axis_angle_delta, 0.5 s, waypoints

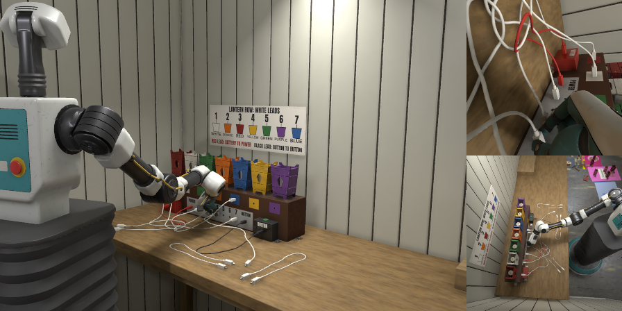R 726 -193 46, 61 -22 -76, 33 94 0, 0, tips 17 38 124, 15 59 126, 6 45 62, -10 43 56, -22 42 51. Base. Camera -825 -834 530, 93 33 -14, 34 -94 0

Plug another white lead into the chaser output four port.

position: -0.5 0.2 0.7; rotation: -0.37 -0.60 -0.71 0.3; gripper: 1.3; thumb: -0.1 -1.0 0.0; index: 0.0 1.0 -0.2; middle: 0.0 -0.1 0.5; ring: 0.0 -0.1 0.4; little: 0.0 -0.2 0.4
base: 0.0 0.0 0.0
